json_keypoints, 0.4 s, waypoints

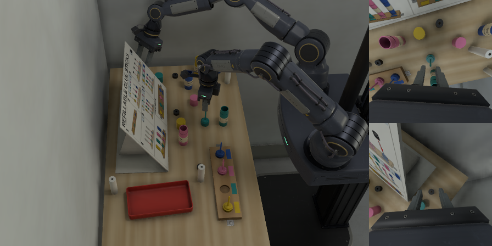R 685 -378 113, 32 28 -91, 67 -75 0, 42. L 449 -125 111, 0 0 -100, -35 -94 0, 26. Base. Camera 636 1059 1430, -6 -64 -77, -100 7 1
{"right": {"points": [647.4, -411.6, 222.1, 664.9, -354.7, 113.4, 706.0, -400.8, 113.4]}, "left": {"points": [448.5, -124.8, 231.1, 440.6, -146.4, 111.1, 456.6, -103.4, 111.1]}, "base": [0.0, 0.0, 0.000]}

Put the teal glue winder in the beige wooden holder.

{"right": {"points": [647.9, -411.9, 222.0, 665.2, -355.0, 113.3, 706.3, -401.0, 113.3]}, "left": {"points": [448.8, -123.8, 169.5, 440.9, -145.6, 49.6, 456.9, -102.6, 49.5]}, "base": [0.0, -0.1, 0.001]}
